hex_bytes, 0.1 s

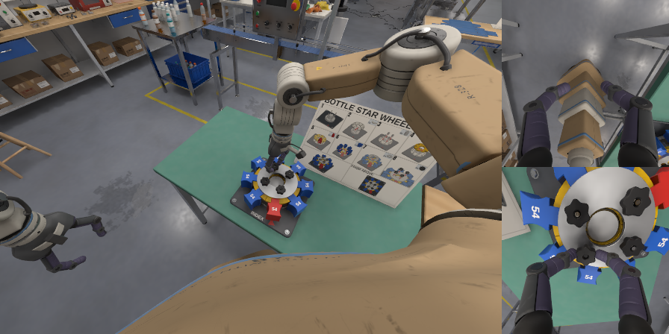R 93 504 364, 0 100 0, -70 0 -71, 25, tips 0 -20 145, 0 22 146. L -411 467 84, 0 100 0, 29 0 96, 47, tips 0 32 146, 0 -32 146. Base. Head -17 54. Camera 620, 0 81 58, 100 0 0

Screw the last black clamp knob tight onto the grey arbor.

803805800808810A95EAF8008008008008008008008008008008008009F8800800800800800800800800800800800
